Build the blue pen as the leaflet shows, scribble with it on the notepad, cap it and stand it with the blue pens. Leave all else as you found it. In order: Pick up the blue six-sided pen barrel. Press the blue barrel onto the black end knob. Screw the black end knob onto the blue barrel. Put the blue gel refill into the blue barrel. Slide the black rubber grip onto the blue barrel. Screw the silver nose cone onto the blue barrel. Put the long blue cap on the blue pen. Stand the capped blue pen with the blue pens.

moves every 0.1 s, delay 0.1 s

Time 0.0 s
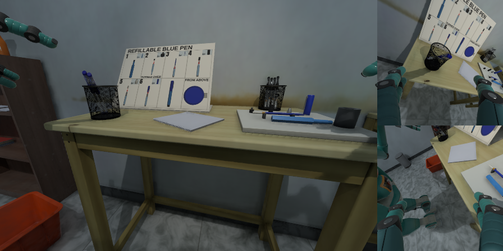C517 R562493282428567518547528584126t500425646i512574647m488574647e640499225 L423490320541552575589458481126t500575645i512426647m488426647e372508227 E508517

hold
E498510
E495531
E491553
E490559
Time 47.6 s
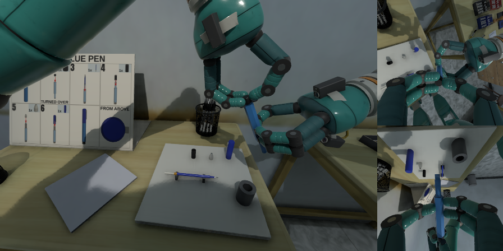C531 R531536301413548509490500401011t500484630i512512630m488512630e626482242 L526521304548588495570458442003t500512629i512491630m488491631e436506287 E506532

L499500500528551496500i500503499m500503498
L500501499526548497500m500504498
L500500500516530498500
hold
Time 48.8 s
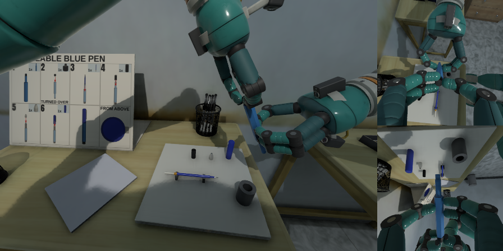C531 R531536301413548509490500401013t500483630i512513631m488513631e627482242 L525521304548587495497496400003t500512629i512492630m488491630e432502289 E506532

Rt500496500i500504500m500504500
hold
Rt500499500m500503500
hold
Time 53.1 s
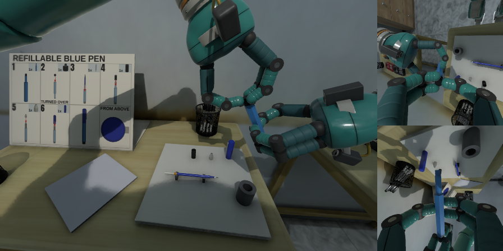C531 R530535302424547545456515411009t500486629i512512630m488512630e627466243 L525521304552585491417553516002t500511629i512492630m488492630e427496291 E506532

L500500500527547495500
L500500500526547495500
L501500501526547495500
L501500500527548495500
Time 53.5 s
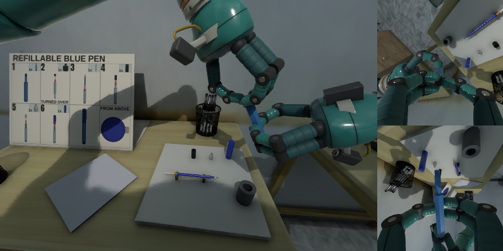C531 R530535302424547545456515411009t500486629i512512630m488512630e627466243 L525521304551585488457538582002t500511629i512492630m488492630e427494292 E506532

L501500500527547495500
L500500500526547495500
L500499500526547496500
L501499500527547495500
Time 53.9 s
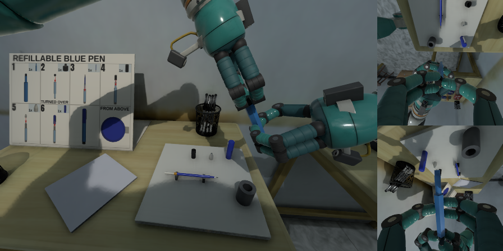C531 R530535302424547545456515411009t500486629i512512630m488512630e627466243 L526521305549586487525501597002t500511629i512492630m488492630e428491293 E506532

L501500499525544495500t500497499i500502499m500502499
Rt500507497i500492495 L500500499515528497500t500499500i500501500m500501500
L500500500t500501500i500499500m500499500
L500500500501502500500t500502500i500498500m500498500
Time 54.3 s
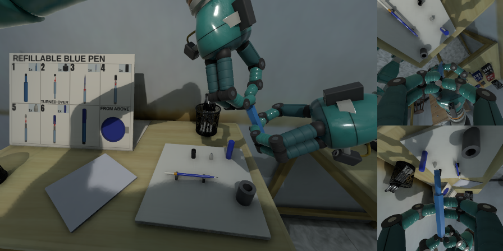C531 R530535302424547545456515411009t500486629i512511630m488512630e627466243 L526521304547588488572470563002t500511629i512492631m488491631e429489294 E506532

Lt500504500i500496500m500496500
L500500500t500505500i500495500m500495500
Li500492500m500493500
Lt500502500i500495500m500496500
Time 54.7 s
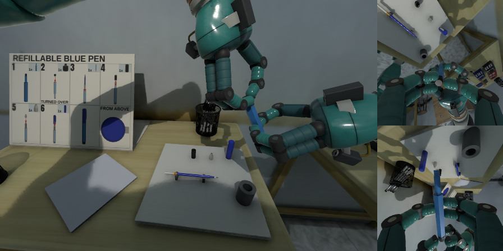C531 R530535302424547545456515411009t500486629i512511630m488512630e627466243 L526521304546588488573470561009t500515629i512489631m488488631e429489294 E506532

hold
hold
L500500500498496501500
L500500500489478503500
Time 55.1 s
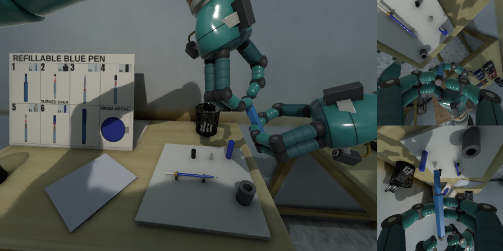C531 R530535302424547545456515411009t500485629i512511629m488512630e627466243 L526521304546588488573470561016t500517629i512484631m488484631e429489294 E506532

L500500501479458505500e498500500
L499500501474449506500
L499499500472447506500
L499500499472447506500
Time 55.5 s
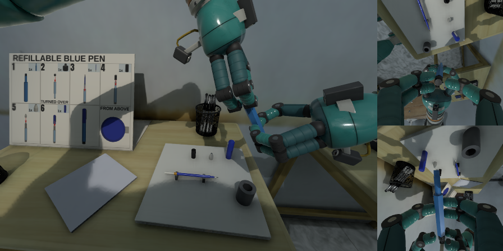C531 R530535302424547545456515411009t500485629i512511629m488512630e627466243 L526521305547588489533494594016t500517629i512484631m488484631e428489294 E506532

L499500500473448506500
L499500500472447505500
L499500500472447505500
L499500499472448505500
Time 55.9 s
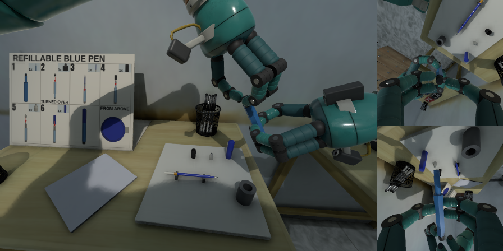C531 R530535302424547545456515411009t500485629i512511629m488512630e627466243 L525521305548587490457534584016t500517629i512484631m488484631e428492293 E506532

L500500499471447505500
L500500499471447506500
L500500499471448506500
L500500499471448505500
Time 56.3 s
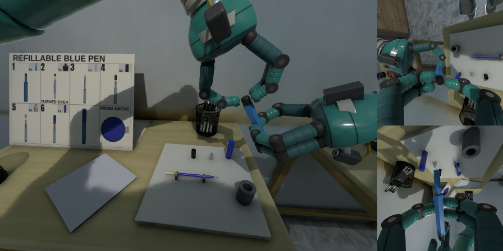C531 R530535302424547545456515411009t500485629i512511629m488512630e627466243 L525521304549587491414550512016t500517629i512484631m488484631e428495292 E506532

L500500499471448505500
L500500499471448506500
L501500500471448506500
L501499500472448505500
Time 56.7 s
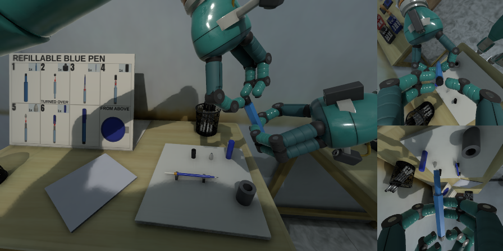C531 R530535302424547545456515411009t500485629i512511629m488512630e627466243 L525521304549587491435529430016t500517629i512484631m488484631e430498291 E506532

L501499499471448505500
L501499500471448505500
L501500501471449506500
L501500501471449506500
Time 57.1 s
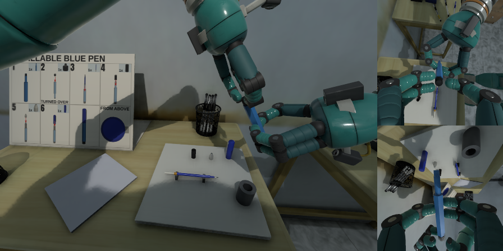C531 R530535302424547545456515411009t500485629i512511629m488512630e627466243 L525520304549587491504488401016t500517629i512484631m488484631e432501290 E506532

L501500500471447505500
L501499500472448505500
L500500500473452505500t500495500i500504500m500504500
L500500501483469503500t500494500i500505500m500505500
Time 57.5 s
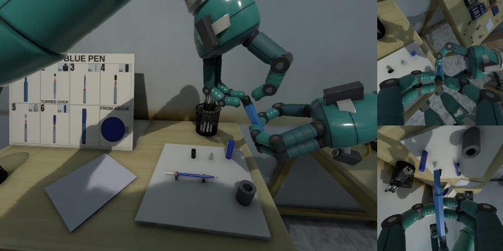C531 R530535302424547545456515411009t500485629i512511629m488512630e627466243 L526520304549587491570455444016t500517629i512484631m488484631e435505288 E506532

L500500501494489502500i500505500m500505500
Lt500496500i500505500m500505500
L501500500500500500500t500497500i500505500m500506500
Lt500502500i500505500m500500499
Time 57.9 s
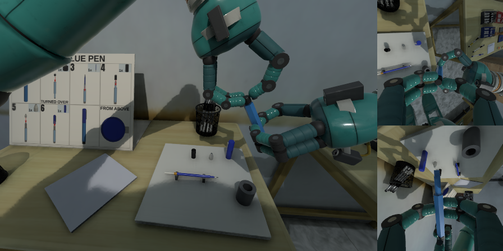C531 R530535302424547545456515411009t500485629i512511629m488512630e627466243 L526520304548587491583451473005t500512630i512489631m488489631e437506287 E506532

Li500506499m500499499
Lt500498498i500501498m500502498
Lt500496498i500500499m500504499
Li500500499
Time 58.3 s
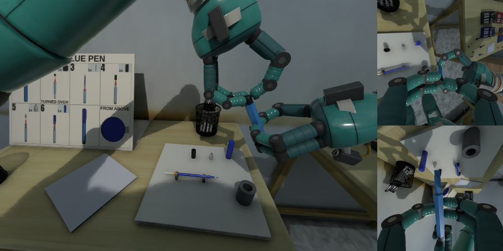C531 R530535302424547545456515411009t500485629i512511629m488511630e627466243 L526520304548587491583451473004t500513630i512493631m488489631e437506287 E506532

Li500502499
Lt500498499
hold
Lm500503498
hold
L500500500502504500500
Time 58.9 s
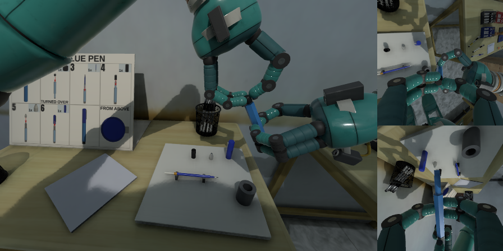C531 R530535302424547545456515411009t500485629i512511629m488511630e627466243 L526520304548587491583451473003t500512629i512492630m488490631e437506287 E506532

L500500499512522498500
L500500499523541495500
L499500499528550494500m500504498
L499500499529552495500t500497499
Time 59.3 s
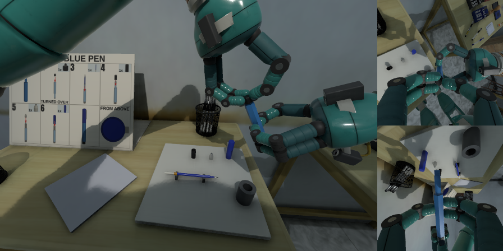C531 R530535302424547545456515411009t500485629i512511629m488511630e627466243 L526520304549587491561459433003t500512629i512492630m488490631e435505288 E506532

L500500499529552495500t500496498
L500500499529552494500
L499501500529552494500
L499501500528552495500
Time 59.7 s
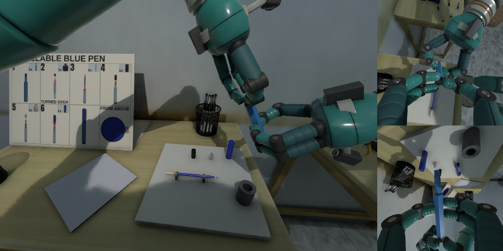C531 R530535302424547545456515411009t500485629i512511629m488511630e627466243 L526520304549587491490496401003t500511629i512492630m488490631e432501290 E506532

L499501500528552495500
L500500500529552494500
L499501500529552494500
R500500500 L499501501529551495500
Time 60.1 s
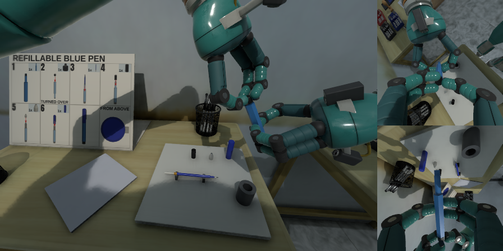C531 R530535302424547545456515411009t500485629i512511629m488511630e627466243 L525521304549587491427536442003t500511629i512492630m488490631e430498291 E506532

L500500501529552495500
L500500500529552495500
L500500501528552495500
L500500501529552495500
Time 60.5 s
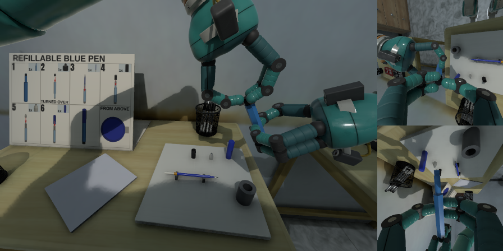C531 R530535302424547545456515411009t500485629i512511629m488511630e627466243 L525521304549587491417549526003t500511629i512492630m488490631e428495292 E506532

L500500501529552494500
Rt500507497i500491494 L500500500528552494500
L500500501529552495500
L501500501530552495500
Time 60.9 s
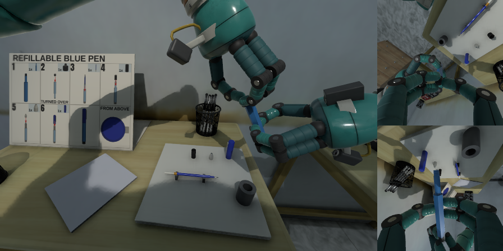C531 R530535302424547545456515411009t500485630i512511629m488511630e627466243 L525521304549587490469528591002t500511629i512492631m488491631e427492293 E506532

L501500500529553495500
L501500500529553495500
L500500500529552494500
L500500500527548494500t500497499m500503499
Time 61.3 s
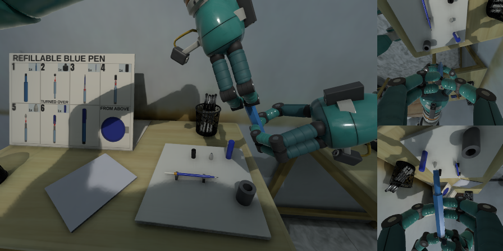C531 R530535302424547545456515411009t500485630i512511629m488511630e627466243 L526521305548587490544485588002t500511629i512492630m488491631e427490293 E506532

L500500500517531497500t500499500i500501500m500501500
Lt500501500i500499500m500499500
L501500500501502500500t500502500i500498500m500498500
Lt500504500i500496500m500496500
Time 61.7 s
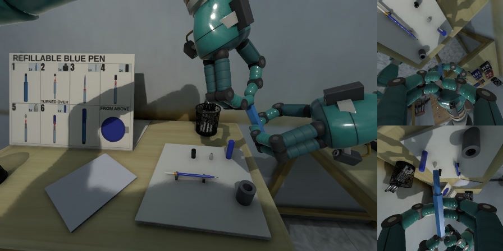C531 R530535302424547545456515411009t500485630i512511629m488511630e627466243 L526521305548587490572467562004t500512629i512492631m488490631e427489294 E506532

Ri500492496 Lt500505500i500495500m500495500
Li500492500m500494500
Lm500497500
Li500497500
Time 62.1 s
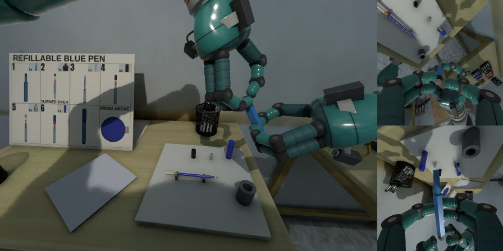C531 R530535302424547545456515411009t500485630i512511629m488511630e627466243 L526521305548587490572467562014t500517629i512486631m488484631e427489294 E506532

hold
L499500500498496500500
L499500500488478502500
L499500500478459504500e499500500
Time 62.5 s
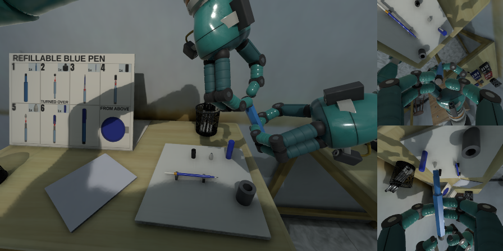C531 R530535302424547545456515411009t500485630i512511629m488511630e627466243 L526521305549587490568469567016t500517629i512484631m488484631e427489294 E506532

L500500500472450506500
L500500500471448506500
L500501500471448505500
L499500500471448505500
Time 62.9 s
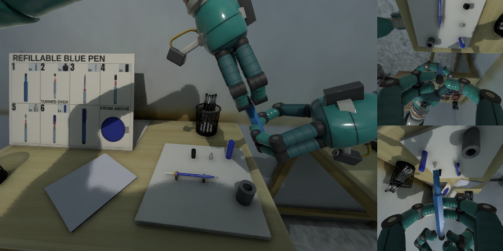C531 R530535302424547545456515411009t500485630i512511629m488511630e627466243 L525521305549587491504508600016t500517629i512484631m488484631e427490293 E506532

L499500499471448506500
L500500499471448506500
L500500499471448505500
L500500499471448505500
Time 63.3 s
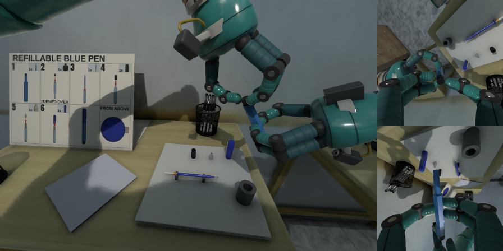C531 R530535302424547545456515411009t500485630i512511629m488511630e627466243 L525521304549587491435543562016t500517629i512484631m488484631e428492293 E506532

L499501499471448505500
L500500499471448506500
Rt500508496i500493496 L500500499471448506500
L501500500471448505500
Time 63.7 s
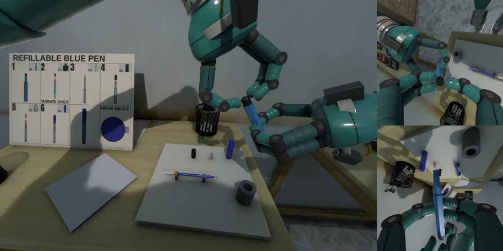C531 R530535302424547545456515411009t500485630i512511629m488511630e627466243 L525521304549587491414546479016t500517629i512484631m488484631e428495292 E506532

L500500500471448505500
L500500499471448506500
L501499499471448506500
L502499499471448505500
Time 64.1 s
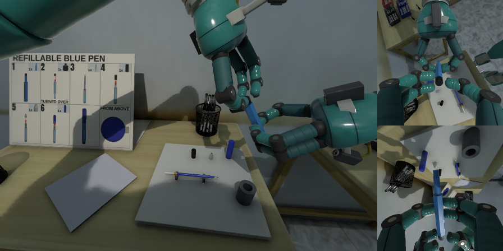C531 R530535302424547545456515411009t500485630i512511629m488511630e627466243 L525521304549587491456515411016t500517629i512484631m488484631e430498291 E506532

L501500500471447505500
L501500500471448505500
L501499501471448506500
L501499501471448506500
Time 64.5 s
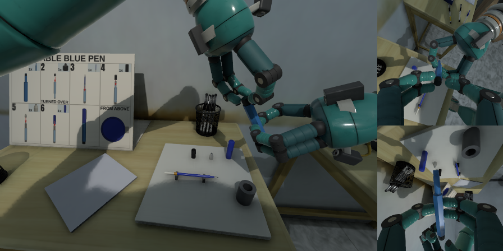C531 R530535302424547545456515411009t500485630i512511629m488511630e627466243 L526520304549587491532472409016t500517629i512484631m488484631e433502289 E506532

L501500501471448505500
L500500501473451505500t500495500i500504500m500505500
L500500500483469504500t500494500i500505500
L500500500494488502500i500505500m500505500
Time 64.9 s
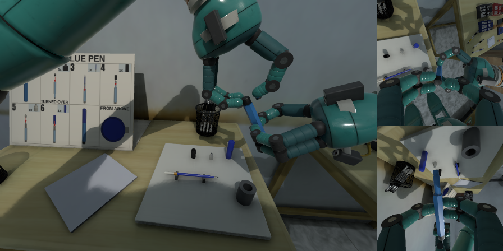C531 R530535302424547545456515411009t500485630i512511629m488511630e627466243 L526520304549587491581451468012t500515629i512485631m488486631e436506287 E506532

L501500500499498500500t500496500i500505500m500505500
Lt500497500i500505500m500505500
Lt500502500i500502500m500501500
Lt500500499i500501499m500501499
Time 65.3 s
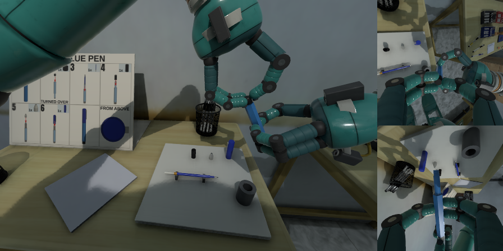C531 R530535302424547545456515411009t500485630i512511629m488511630e627466243 L526520304548587491583451473004t500511630i512490631m488490632e437506287 E506532

L500500500t500498497i500502498m500502497
hold
Lt500496498m500503498
Li500502499m500503499
Lt500497499
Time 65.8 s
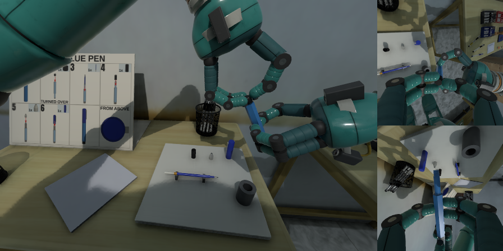C531 R530535302424547545456515411009t500485630i512511629m488511630e627466243 L526520304548587491583451473003t500511628i512491630m488491630e437506287 E506532

hold
Rt500509495 L500500500502503500500
L499500500512521498500
L499500499523541496500
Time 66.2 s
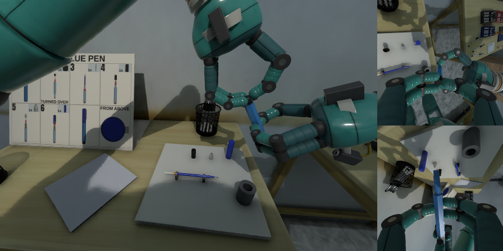C531 R530535302424547545456515411009t500485630i512511629m488511630e627466243 L526521304548587491582451471003t500511629i512491630m488491630e437506287 E506532

L499500499528551495500
L499500499529552494500
L499500499529552494500
L499500500528552495500
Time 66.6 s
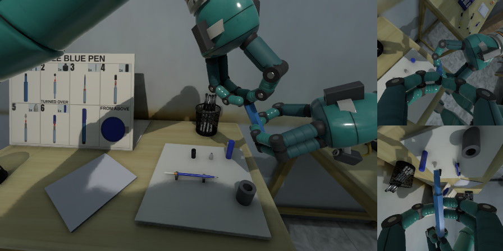C531 R530535302424547545456515411009t500485630i512511629m488511630e627466243 L526521304549587491538470412003t500511629i512491630m488491630e433503289 E506532

L499501500529552495500
L498501500529552494500
L499500500529552494500
L499500501529552495500
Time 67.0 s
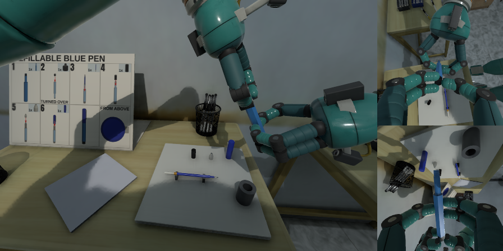C531 R530535302424547545456515411009t500485630i512511629m488511630e627466243 L525521303549587491463512408003t500511629i512491630m488491630e430500290 E506532

L499501501529552495500
L499501501529553495500
L500500501529552495500
L500500501529552494500
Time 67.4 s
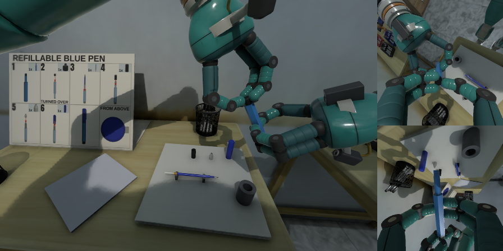C531 R530535302424547545456515411009t500485630i512511629m488511630e627466243 L525521304549587491415545472003t500511629i512491630m488491630e429496291 E506532

L500500501529553494500
L500500502529552495500
L501499501529552495500
L501499501529552495500
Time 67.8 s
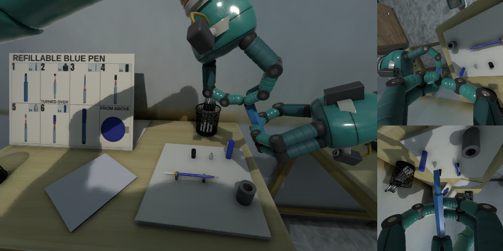C531 R530535302424547545456515411009t500485630i512511629m488511630e627466243 L525521304549587491431545557003t500511629i512491630m488491630e428493292 E506532

L501500501529551495500
L501500500529551494500
L501499500529553494500
L501499500529552495500
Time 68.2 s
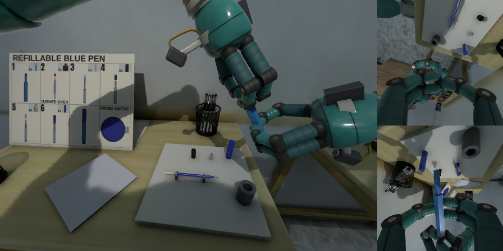C531 R530535302424547545456515411009t500485630i512511629m488511630e627466243 L525521305549587491497512599002t500511629i512491630m488491630e427491293 E506532

L501499499529552495500
L501499499527549495500t500498499
L500500500517531497500t500499500i500501500m500501500
L500500500506511499500t500501500i500499500m500499500
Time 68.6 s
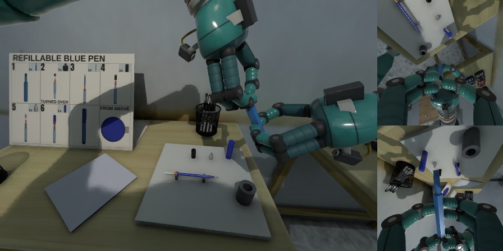C531 R530535302424547545456515411009t500485630i512511629m488511630e627466243 L526521304549587491565471570003t500511629i512491630m488491630e427489294 E506532

Lt500502500i500498500m500498500
Lt500504500i500496500m500496500
Lt500505500i500495500m500495500
Li500494500m500494500
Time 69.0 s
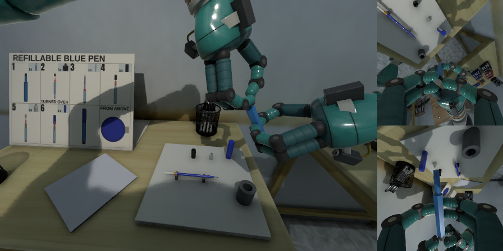C531 R530535302424547545456515411009t500485630i512511629m488511630e627466243 L526521304548587490571467562006t500513629i512489630m488489630e427489294 E506532

Li500496500m500496500
Li500498500
hold
L499500500498497500500t500500501
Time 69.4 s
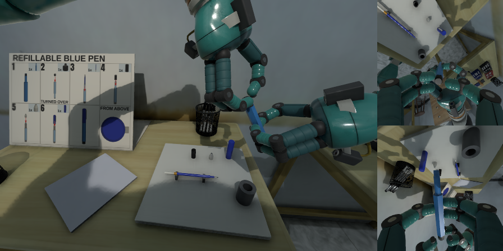C531 R530535302424547545456515411009t500485630i512511629m488511630e627466243 L526521304548587490571467562016t500517629i512484630m488484631e427489294 E506532

L499500500488479502500
L499501501478459504500e499500499
L499501501472450506500
L499500500471448506500
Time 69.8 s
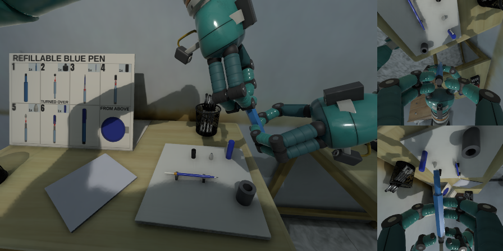C531 R530535302424547545456515411009t500485630i512511629m488511630e627466243 L526521305549587491541486590016t500517630i512484630m488484631e427489294 E506532

L499501499471448506500
L499500500471448505500
L500500500471448505500
L500501499471448506500
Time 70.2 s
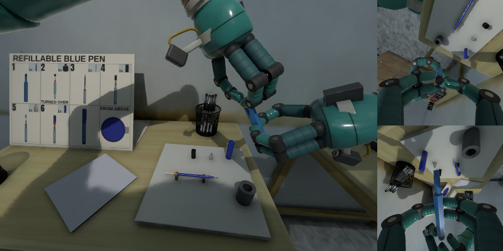C531 R530536302424547545456515411009t500485630i512511629m488511630e627466243 L525521305549587490466529589016t500517630i512484630m488484631e427491293 E506532

L500500499471448506500
L500500499471447505500
L499500499471448505500
L499500499471448506500
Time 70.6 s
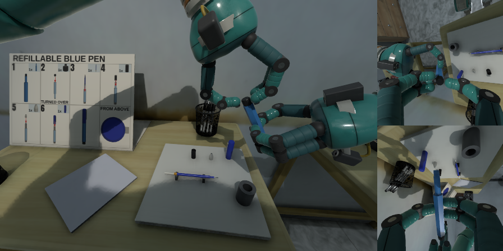C531 R530536302424547545456515411009t500485630i512511629m488511630e627466243 L525521304549587491416550523016t500517630i512484630m488484631e428494292 E506532

L500500499471448506500
L501500499471448505500
L501500499471448505500
L501499499471448506500
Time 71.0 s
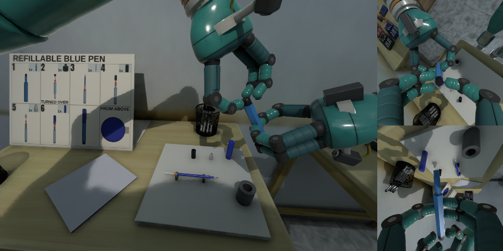C531 R530536302424547545456515411009t500485630i512511629m488511630e627466243 L525521304549587491428534439016t500517630i512484630m488484631e429497291 E506532

Rt500509495i500493497m500494498 L501500499471448506500
L501500500471448505500
L500500500471447505500
L501499500471448505500
